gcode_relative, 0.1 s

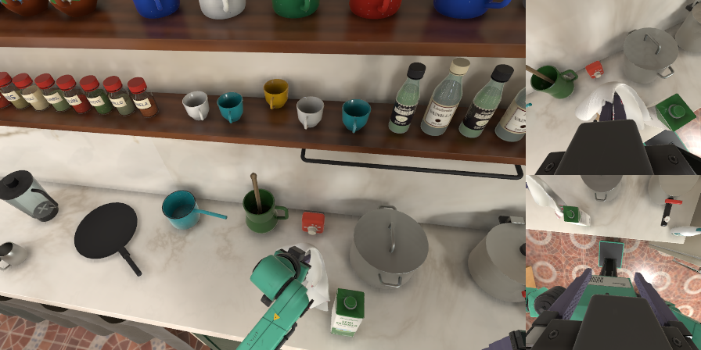R 270 -20 1508, 0 0 -100, 0 -100 0, 80. L 487 312 1262, 56 -24 -79, -40 -92 0, 2. Camera 140 282 2076, 58 19 -79, 18 -98 -10

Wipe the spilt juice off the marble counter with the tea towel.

T2 G91 G1 X-4.6 Y-2.3 Z-21.4 A1.0 B2.4 C-0.6 S3.1
